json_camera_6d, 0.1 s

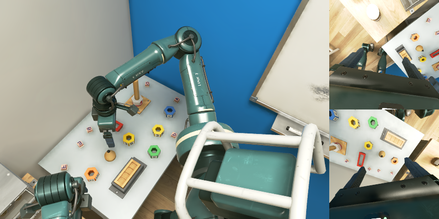R -180 66 843, -3 57 82, 8 82 -57, 110. L -226 280 666, -3 57 82, -8 -82 57, 110. Base. Camera 1018, 4 -57 -82
{"right": {"position": [-0.180, 0.066, 0.843], "rotation": [0.996, -0.047, 0.074, 0.081, 0.820, -0.567], "gripper": 0.110}, "left": {"position": [-0.226, 0.280, 0.666], "rotation": [-0.996, 0.047, -0.075, -0.082, -0.820, 0.566], "gripper": 0.110}, "base": [0.000, 0.000, 0.000]}

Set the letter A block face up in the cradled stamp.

{"right": {"position": [-0.180, 0.066, 0.842], "rotation": [0.996, -0.046, 0.076, 0.081, 0.820, -0.566], "gripper": 0.110}, "left": {"position": [-0.226, 0.280, 0.666], "rotation": [-0.996, 0.047, -0.076, -0.082, -0.820, 0.566], "gripper": 0.110}, "base": [0.006, -0.008, 0.027]}
